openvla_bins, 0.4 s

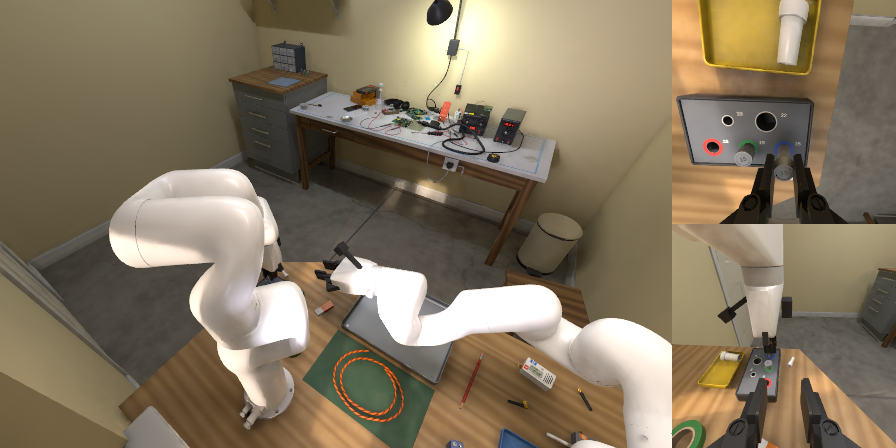R -26 133 829, -81 -6 59, 51 -57 64, 34. L -215 154 940, 0 75 66, -86 -34 39, 19. Camera 816, 0 -75 -66

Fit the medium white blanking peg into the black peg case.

128 128 128 128 128 128 97 128 137 136 128 128 128 0
